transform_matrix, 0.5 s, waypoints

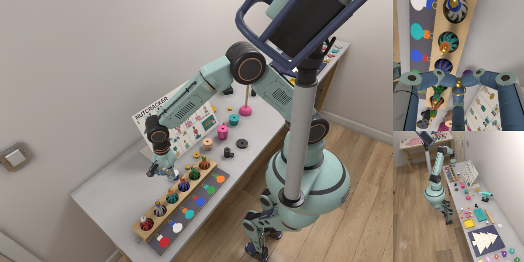R 332 413 151, 0 0 -100, 96 -27 0, 8, tips 0 -11 132, 11 6 132, -10 5 132. Base. Camera -176 768 970, 49 -52 -70, -77 -64 -6
matrix: 0.270 0.963 -0.004 0.332 0.963 -0.270 0.002 0.413 0.001 -0.004 -1.000 0.151; gripper: 0.008; thumb: 0.000 -0.011 0.132; index: 0.011 0.006 0.132; middle: -0.010 0.005 0.132
base: 0.000 0.000 0.000

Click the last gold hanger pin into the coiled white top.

matrix: -0.345 0.939 -0.001 0.313 0.939 0.345 0.001 0.500 0.002 0.000 -1.000 0.156; gripper: 0.000; thumb: 0.000 -0.004 0.128; index: 0.000 0.001 0.123; middle: 0.000 0.000 0.124
